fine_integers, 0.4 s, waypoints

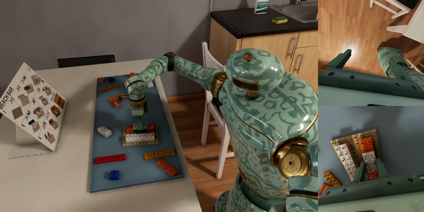R 534 -308 46, -1 0 -100, -20 -98 0, 31. L 352 433 194, 0 0 -100, 0 -100 0, 110. Base. Camera 658 637 792, -19 -81 -56, -97 26 -5
53376,-30849,4611,31227,-3206,-77,3071,35175,43257,19447,31413,-4,-13,11000,0,0,0

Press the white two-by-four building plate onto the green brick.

53310,-30766,4649,31237,-3209,-77,4472,35175,43255,19423,31409,-3,-8,11000,-14,0,2
